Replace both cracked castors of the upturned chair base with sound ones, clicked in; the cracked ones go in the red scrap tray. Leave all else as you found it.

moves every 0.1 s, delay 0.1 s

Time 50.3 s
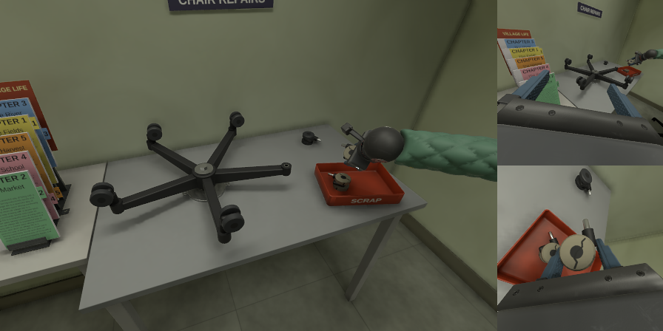C536 R588615419508567574557436552058e682556301 L361564304545507589588512454110e351630152 E488537

R514503499499514514500
R514503498499514514500
R514503498498514514500
R515503498498514515500
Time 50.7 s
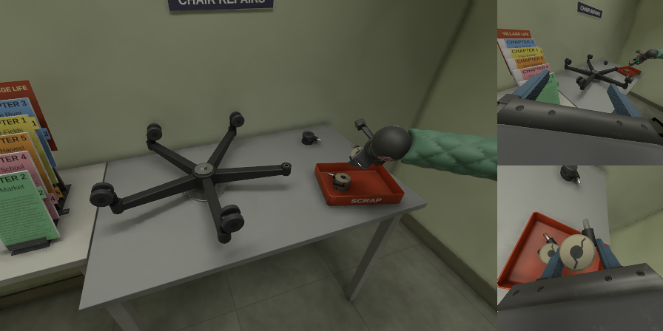C536 R594617419508570571578452539058e683557298 L361564304545507589588512454110e351630152 E488537

R514504499498514514500
R514504499498514514500
R513504499498514514500
R513504498498514514500
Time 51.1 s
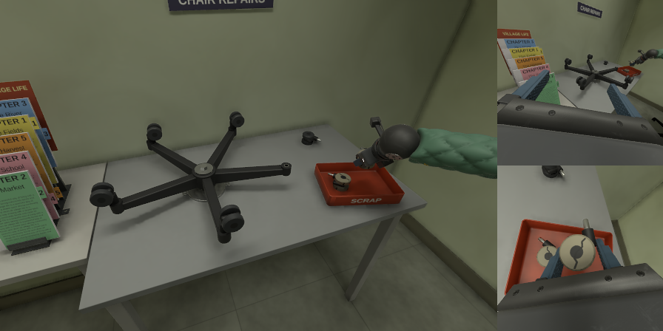C536 R600620419507574567593470523058e684557295 L361564305545507589588512454110e351630152 E488537

R513505498498514514500
R512506499499514514500
R511506499499513513500
R510505499498512512500
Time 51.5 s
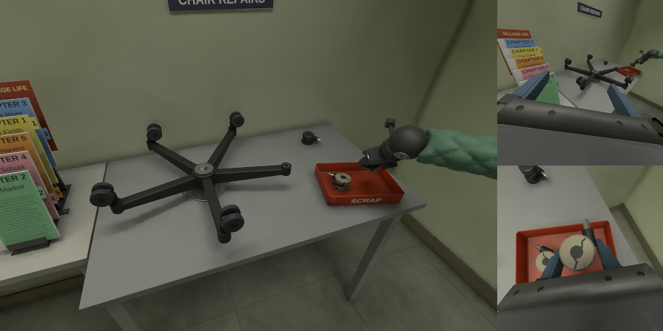C536 R605623418505577564599490504058e685557292 L361564305545507589588512454110e351630152 E488537

R508503498499509509500
R504501498499505506500
R501499499500502502500
hold
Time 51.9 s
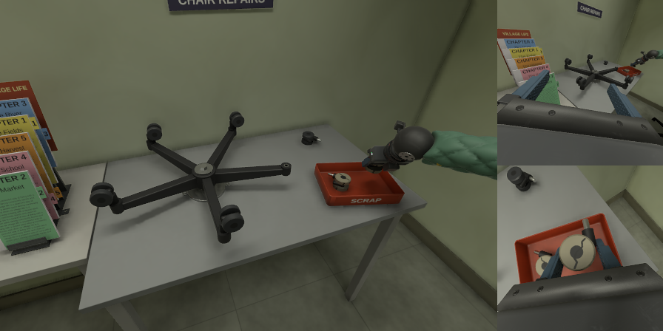C536 R607624418503578562600500495058e686557290 L361564305545507589588512454110e351630152 E488537

R499498499
R500498499500500500500
R500498499
hold
